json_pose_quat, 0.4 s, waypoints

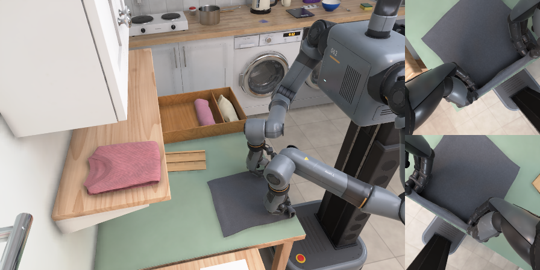R 350 24 860, -71 4 -71, 71 -1 -71, 0, tips 17 40 123, 24 57 124, 6 55 123, -14 43 56. L 349 186 862, -71 -3 -70, -71 1 71, 1, tips 17 -39 123, 24 -57 124, 6 -56 124, -14 -42 56. Base. Camera 714 732 1699, -12 -76 -64, -98 19 -5
{"right": {"position": [0.350, 0.024, 0.860], "rotation": [0.282, -0.662, -0.644, 0.260], "gripper": 0.000, "thumb": [0.017, 0.040, 0.123], "index": [0.024, 0.057, 0.124], "middle": [0.006, 0.055, 0.123], "ring": [-0.014, 0.043, 0.056]}, "left": {"position": [0.349, 0.186, 0.862], "rotation": [0.282, 0.654, -0.652, -0.260], "gripper": 0.001, "thumb": [0.017, -0.039, 0.123], "index": [0.024, -0.057, 0.124], "middle": [0.006, -0.056, 0.124], "ring": [-0.014, -0.042, 0.056]}, "base": [0.000, 0.000, 0.000]}

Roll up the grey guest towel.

{"right": {"position": [0.355, 0.025, 0.855], "rotation": [0.321, -0.645, -0.626, 0.298], "thumb": [0.019, 0.055, 0.117], "index": [0.024, 0.050, 0.122], "middle": [0.006, 0.050, 0.120], "ring": [-0.013, 0.043, 0.056]}, "left": {"position": [0.355, 0.186, 0.856], "rotation": [0.320, 0.638, -0.633, -0.300], "gripper": 0.000, "thumb": [0.018, -0.053, 0.117], "index": [0.023, -0.048, 0.121], "middle": [0.006, -0.051, 0.121], "ring": [-0.013, -0.042, 0.057]}, "base": [0.000, 0.000, -0.001]}
